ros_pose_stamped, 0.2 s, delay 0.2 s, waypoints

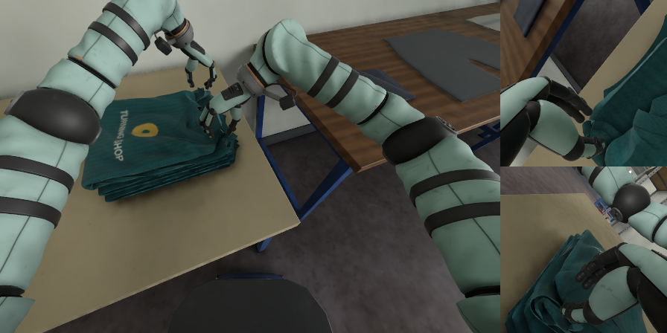R 513 70 116, -7 24 -97, -34 91 25, 29, tips 13 19 105, 18 61 105, 4 60 105. L 705 149 118, 1 33 -94, -37 88 30, 30, tips 13 -18 104, 18 -60 105, 3 -61 105. Base. Head 0 40. Camera 233 0 406, 53 0 -85, 0 -100 0
right_pose: {position: {x: 0.5129, y: 0.0705, z: 0.1162}, orientation: {x: 0.177, y: -0.976, z: -0.127, w: 0.015}}
right_gripper: {position: 0.0293}
right_thumb: {thumb_x: 0.0127, thumb_y: 0.0186, thumb_z: 0.1048}
right_index: {index_x: 0.0178, index_y: 0.0606, index_z: 0.1054}
right_middle: {middle_x: 0.0038, middle_y: 0.0604, middle_z: 0.1054}
left_pose: {position: {x: 0.7046, y: 0.1494, z: 0.1177}, orientation: {x: -0.187, y: 0.968, z: 0.162, w: 0.038}}
left_gripper: {position: 0.0301}
left_thumb: {thumb_x: 0.0126, thumb_y: -0.0179, thumb_z: 0.1042}
left_index: {index_x: 0.0178, index_y: -0.0604, index_z: 0.1052}
left_middle: {middle_x: 0.0031, middle_y: -0.0607, middle_z: 0.1051}
base: {forward: 0.0000, left: 0.0000, turn_left: 0.000}
head: {pan: 0.000, tilt: 0.698}

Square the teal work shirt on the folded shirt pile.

right_pose: {position: {x: 0.5049, y: 0.0845, z: 0.1122}, orientation: {x: 0.175, y: -0.970, z: -0.166, w: 0.024}}
right_gripper: {position: 0.0290}
right_thumb: {thumb_x: 0.0129, thumb_y: 0.0190, thumb_z: 0.1049}
right_index: {index_x: 0.0177, index_y: 0.0597, index_z: 0.1054}
right_middle: {middle_x: 0.0038, middle_y: 0.0596, middle_z: 0.1053}
left_pose: {position: {x: 0.6996, y: 0.1644, z: 0.1127}, orientation: {x: -0.185, y: 0.967, z: 0.172, w: 0.031}}
left_gripper: {position: 0.0302}
left_thumb: {thumb_x: 0.0128, thumb_y: -0.0181, thumb_z: 0.1045}
left_middle: {middle_x: 0.0032, middle_y: -0.0607, middle_z: 0.1050}
base: {forward: 0.0000, left: 0.0004, turn_left: 0.000}
head: {pan: -0.010, tilt: 0.697}
